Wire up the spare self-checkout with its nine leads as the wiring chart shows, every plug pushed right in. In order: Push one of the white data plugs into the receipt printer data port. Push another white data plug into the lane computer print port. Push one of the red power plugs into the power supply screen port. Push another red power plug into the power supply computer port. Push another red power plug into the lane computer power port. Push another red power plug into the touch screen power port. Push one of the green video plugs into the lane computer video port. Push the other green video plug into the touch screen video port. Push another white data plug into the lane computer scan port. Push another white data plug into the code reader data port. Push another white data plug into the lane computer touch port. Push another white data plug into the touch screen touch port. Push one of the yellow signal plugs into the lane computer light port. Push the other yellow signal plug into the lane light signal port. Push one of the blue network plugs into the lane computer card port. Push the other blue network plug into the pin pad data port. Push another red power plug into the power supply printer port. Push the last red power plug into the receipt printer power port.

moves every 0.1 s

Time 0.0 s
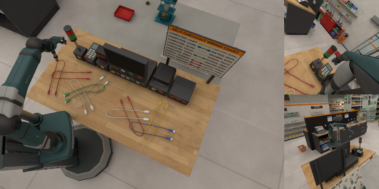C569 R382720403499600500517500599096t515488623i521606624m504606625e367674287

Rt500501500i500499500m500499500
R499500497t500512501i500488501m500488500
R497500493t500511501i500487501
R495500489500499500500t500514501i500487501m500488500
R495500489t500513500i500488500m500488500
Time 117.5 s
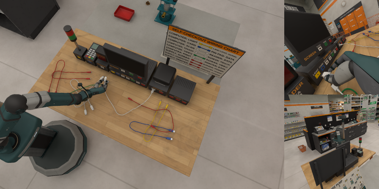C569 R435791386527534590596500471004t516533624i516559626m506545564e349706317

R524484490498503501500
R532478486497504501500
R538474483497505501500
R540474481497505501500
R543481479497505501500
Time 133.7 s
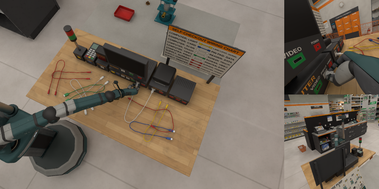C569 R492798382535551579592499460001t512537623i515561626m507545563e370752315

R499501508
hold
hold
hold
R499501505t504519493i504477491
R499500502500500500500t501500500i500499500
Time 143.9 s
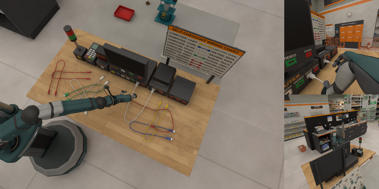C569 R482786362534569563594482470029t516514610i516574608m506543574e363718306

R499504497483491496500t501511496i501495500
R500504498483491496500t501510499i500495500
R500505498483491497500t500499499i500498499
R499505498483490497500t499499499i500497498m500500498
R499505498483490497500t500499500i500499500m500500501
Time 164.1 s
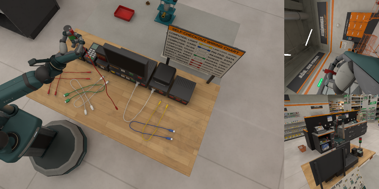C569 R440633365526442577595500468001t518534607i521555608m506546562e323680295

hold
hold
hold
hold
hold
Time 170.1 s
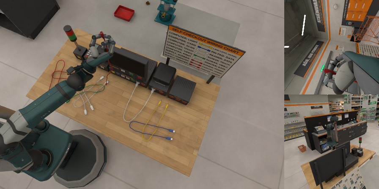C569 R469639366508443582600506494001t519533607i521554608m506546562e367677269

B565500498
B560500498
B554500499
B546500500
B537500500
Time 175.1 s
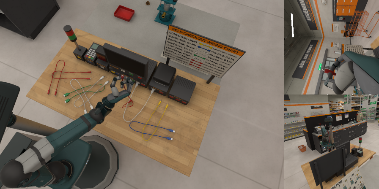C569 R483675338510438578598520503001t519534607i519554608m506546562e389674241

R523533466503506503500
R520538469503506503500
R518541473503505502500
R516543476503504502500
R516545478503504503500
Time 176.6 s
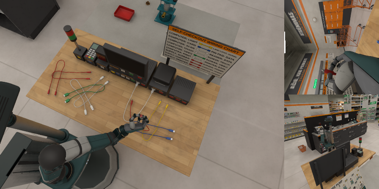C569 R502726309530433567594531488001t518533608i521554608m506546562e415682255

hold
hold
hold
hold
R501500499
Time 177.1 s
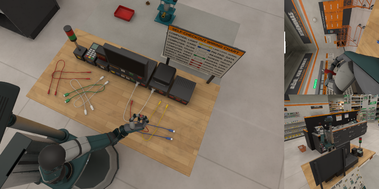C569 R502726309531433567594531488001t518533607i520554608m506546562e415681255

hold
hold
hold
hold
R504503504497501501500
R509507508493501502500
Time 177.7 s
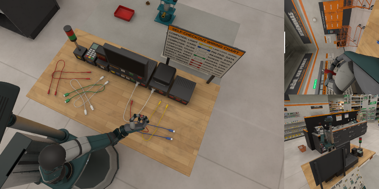C569 R503726309531434568594531487001t519533607i520554608m506546562e415682255

R515513514488502503500
R520517518485503504500t502510495
R523519521482502505500
R524520523481502506500t502512494i501489492
R525520524481501506500t502513493i501487491
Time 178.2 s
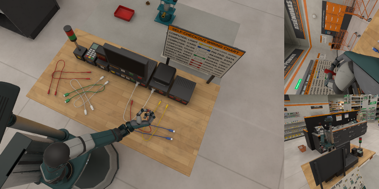C569 R513736319538456581591532475001t519533607i520554608m506546562e419684257

R526521524481500507500t502515492i502486490
R527522525481500509500t502517491i503485490
R528523525482499511500t502518490i503484488
R529523526484498513500
R529524526485498514500
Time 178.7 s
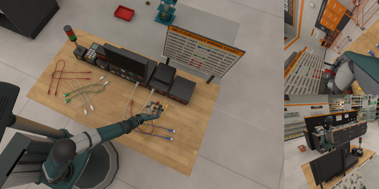C569 R528749333541489591586538466001t519533607i519554608m506546562e424688262

R528525524485498514500
R525526520485498514500
R521529513484497513500
R517532507483497511500
R514534501482496509500
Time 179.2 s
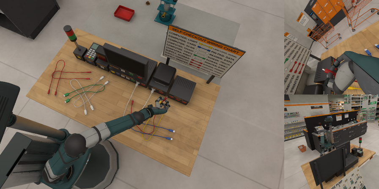C569 R539765342535523591578546458001t519534607i519554608m506546562e433696267

R511535497482495508500
R510536495482494508500t502516491i503485489
R510536495483494509500t502514492i503486490
R510536495484493509500t501510495i502490493
R509536496484493509500t501508496i502491495
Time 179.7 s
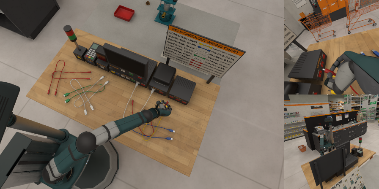C569 R544785341520554582576544452001t519533607i519554608m506546562e441706270

R510534499486493508500t500508496
R511531504489493507500
R512525511493494505500
R512519518496496503500t501510495i498490492
R510513519499497501500t502511494i498488491
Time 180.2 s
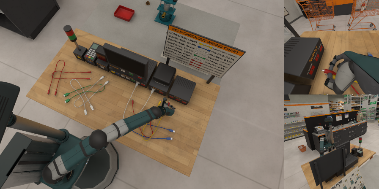C569 R549800344505569572577544453001t518533607i523554608m506546562e450723276

R508509517t502513493i499487490
R505504510t503515492i501486490
Rt503513493i502488492
R500500500t502512494i502489493
Rt501508496i502492495
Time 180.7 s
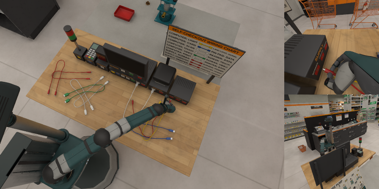C569 R551803349504569572577544454001t519533607i519554608m506546562e452730278

hold
hold
Ri501491494
hold
R500500500499499500500t501510495i499489493
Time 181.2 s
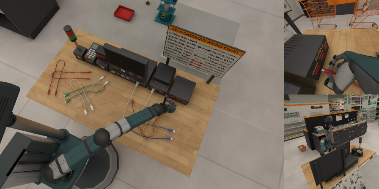C569 R551803349504569572577544454001t518533607i525553608m506546562e452730278

R501499501498497499500t502511495i496489493
R501499503497495498500
R502498505496493497500i500489493
R502498506496492497500i501490494
R502499505497494497500
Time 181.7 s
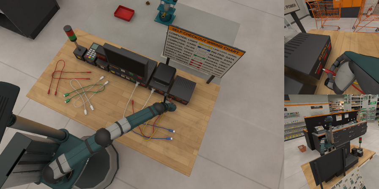C569 R552802350499573568583539460001t519533607i520554608m506546562e453733279

R501499503498496498500
R500499503i500489493
R501500503
R501502502
hold
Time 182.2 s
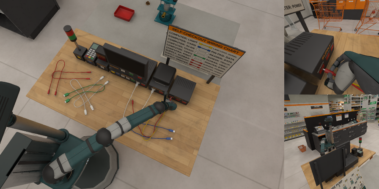C569 R552803352498574567585537462001t519533608i519554608m506546562e453736280

R500501500
R500501500
R501502501
R501502501
hold
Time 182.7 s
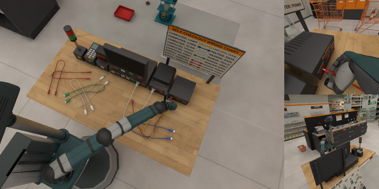C569 R553803352498574567585536462001t519533607i519554608m506546562e454737280

hold
R501499501t502513493i502488492
R502498501t502511495i502490494
R501496500t502512494i502489493
R500495500t503514493i502487491
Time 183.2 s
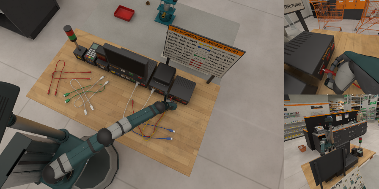C569 R553803352498574567585537462001t518533607i520554608m506546562e454738280

R499496501t503516491i502485489
R498498502t503518489i504484488
R498499502500499500500t502520488i504482487
R499498502t503522487i505481485
R501498502
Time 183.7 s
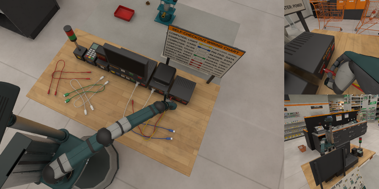C569 R552802353498574567585537462001t519534607i519554608m506546562e453737280

Rt502521487
R501498502
R501498503
hold
hold
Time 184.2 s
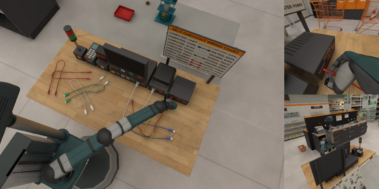C569 R553802353497574567585537462001t519534607i519554608m506546562e454738280

hold
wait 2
R501497501
hold
R501496502
hold
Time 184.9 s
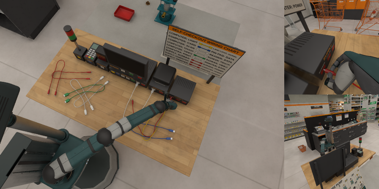C569 R553802353497574567585537462001t519534607i519554608m506546562e454738280

R501496502
R500496503
hold
hold
R501496502
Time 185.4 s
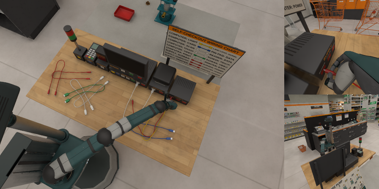C569 R553802353497574567585537462001t519534607i519554608m506546562e454738280

Ri505480484
hold
hold
R500496503t504527482i507475478m500500501
R500495503t504528480i507474476
R500494504i507474475
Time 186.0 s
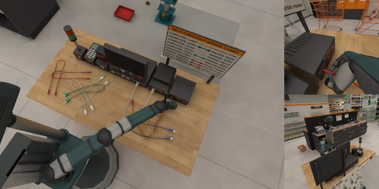C569 R553802353497574567585537462001t518534607i519554608m506545563e454738280

R500494505
R500495506
R501495507
R501495508
R500495509
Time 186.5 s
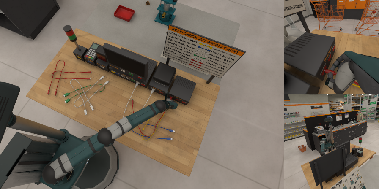C569 R553801353497574567585537462000t518535607i519555609m506545563e454740281

R500496509500499499500
R501496510t504528478i507473476
R501496510
R500496508
hold
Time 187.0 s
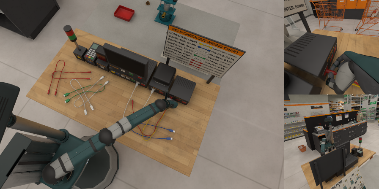C569 R554801355497574567585537463000t516536606i518556609m506546563e454744281

hold
R500497507500499499500
hold
hold
hold
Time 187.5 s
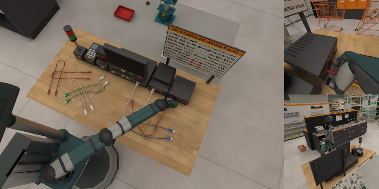C569 R554801355497574567585537463000t515536606i518557609m506546563e455745282

R500498504t503515491i503483489
R499499501t501500500i500499500
Rt500498500i500502500
Rt500496500i499504500
R500501500500500500500t500492500i499508499m500499503
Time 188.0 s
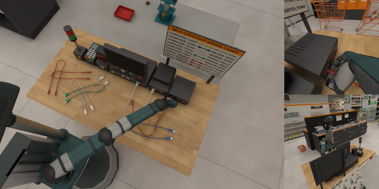C569 R553801356497574567586537463004t515533606i518560609m506545563e454743282

R501500499t501492500i499508498m500499505
R502494496t502497500i500505498m500500506
R501489493500501500500i500501499m500500506
R498487487i500498500m500500505
R494488482500502500500m500499504
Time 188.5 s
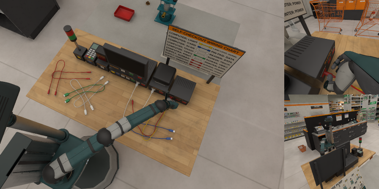C569 R554797352498574567585536462011t517529606i518565608m506544572e454738280

R492490482t500501500m500500502
R493494485500501500500m500500502
R496497492m500500502
hold
R499500500
hold
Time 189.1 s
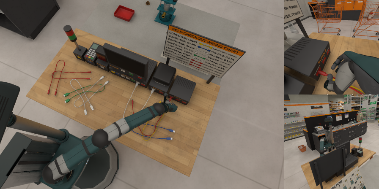C569 R551795347499574567584536461009t517530606i518564608m506544574e451726277

R499499499t500497500i500502500
R497493494
R493487488
R485483485498497498500
R478485485495492497500
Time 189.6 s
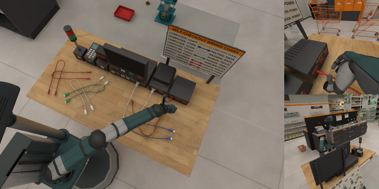C569 R548791343499575566585535461013t517527606i518566608m506544575e448718274

R473490488492488496500
R472495492491485495500
R471498495491484495500
R471498496491483495500
R471498495491483494500
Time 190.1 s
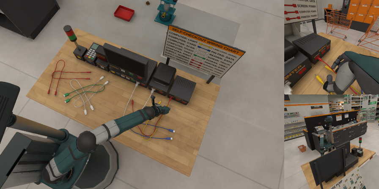C569 R533788338491584553596522480013t517527606i518566608m506544575e440705271

R471498495491483494500
R471499495491483495500
R471499496491484495500
R471498496491484494500
R471498496491483494500
